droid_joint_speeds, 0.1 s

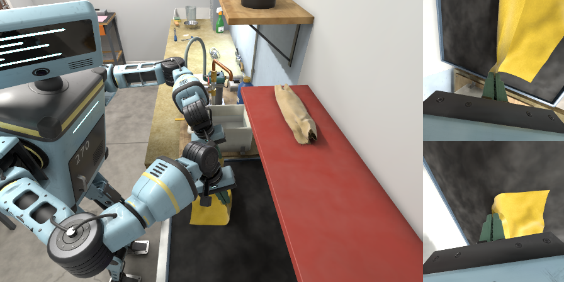R joints 108 33 -87 88 -102 80 -43, 596 -159 109, 34 6 -94, -93 -15 -35, 2. L joints 111 15 -92 86 74 -86 -9, 559 35 103, 36 5 -93, -92 -14 -36, 2. Torso joints 484. Base. Camera 590 -599 746, -6 74 -67, 100 9 0

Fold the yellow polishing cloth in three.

[-0.10, -0.13, -0.03, -0.26, -0.08, -0.14, -0.11, 0.96, -0.10, -0.05, -0.03, -0.24, -0.07, 0.12, -0.16, 1.00, 0.000, 0.000, 0.000, 0.00]
